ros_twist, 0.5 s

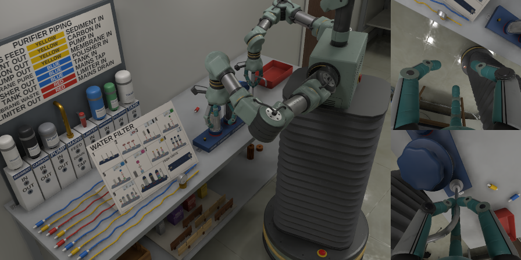R 412 -112 950, 0 0 -100, 32 -95 0, 3, tips 0 -8 146, 9 5 146, -8 5 146. L 348 435 1119, 1 0 -100, 64 -77 1, 66, tips 0 41 147, 36 -20 147, -35 -20 147. Base. Camera -178 1556 2017, 39 -69 -60, -89 -45 -6

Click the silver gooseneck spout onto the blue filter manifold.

right_twist: {linear: {x: 0.001, y: 0.000, z: 0.063}, angular: {x: 0.00, y: 0.00, z: 0.00}}
right_gripper: {position: 0.020}
right_thumb: {thumb_x: 0.000, thumb_y: -0.044, thumb_z: 0.010}
right_index: {index_x: 0.042, index_y: 0.025, index_z: 0.014}
right_middle: {middle_x: -0.042, middle_y: 0.024, middle_z: 0.013}
left_twist: {linear: {x: 0.054, y: 0.036, z: -0.072}, angular: {x: 0.00, y: 0.01, z: 0.09}}
left_gripper: {position: 0.046}
left_thumb: {thumb_x: 0.000, thumb_y: -0.007, thumb_z: 0.000}
left_index: {index_x: -0.008, index_y: 0.003, index_z: -0.001}
left_middle: {middle_x: 0.008, middle_y: 0.003, middle_z: -0.001}
cmd_vel: {linear: {x: 0.000, y: 0.000}, angular: {z: 0.000}}
